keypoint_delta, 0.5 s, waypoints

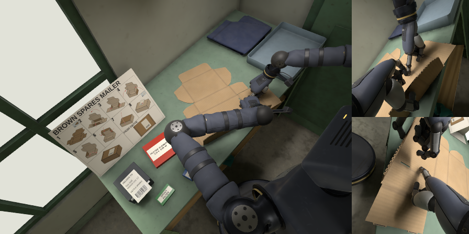R 299 908 619, 26 96 8, -92 27 -28, 0, tips 26 84 87, 29 151 86, 5 40 64, -10 38 59, -21 38 54. L 223 864 507, 0 99 11, 5 11 -99, 27, tips 16 -18 106, 16 -77 108, 6 -44 75, -10 -40 66, -22 -40 59. Camera 1712, -12 86 50, 99 14 0

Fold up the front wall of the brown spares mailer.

R499504499505498502505499502t500500501i495488515m501500500r500500500l501500501 L451501463514497480483505483t500502500i499500501m500500499r500500500l500500500
